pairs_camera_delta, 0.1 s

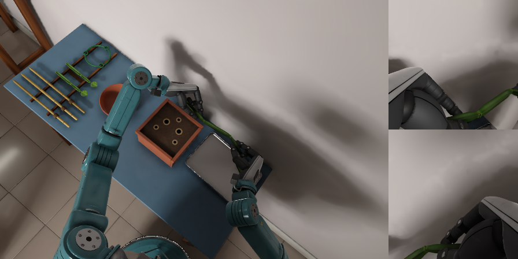R 133 51 884, -44 -63 64, 90 -31 31, 0, tips 17 34 124, 21 52 126, 7 45 62. L 13 -52 923, 44 82 36, -79 55 -27, 0, tips 15 -34 124, 16 -53 126, 7 -45 64. Base. Camera 1100, 13 -34 -93

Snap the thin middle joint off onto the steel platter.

R: position x=-2 y=+0 z=+5 rotation rx=+6.6 ry=-6.1 rz=+3.2 thumb thumb_x=+5 thumb_y=+16 thumb_z=-6 index index_x=-2 index_y=-17 index_z=-8 middle middle_x=+0 middle_y=+0 middle_z=+0 | L: position x=+2 y=+11 z=+16 rotation rx=-5.6 ry=+5.6 rz=-2.9 thumb thumb_x=+2 thumb_y=-15 thumb_z=-5 index index_x=+3 index_y=+14 index_z=-7 middle middle_x=+0 middle_y=+0 middle_z=+0
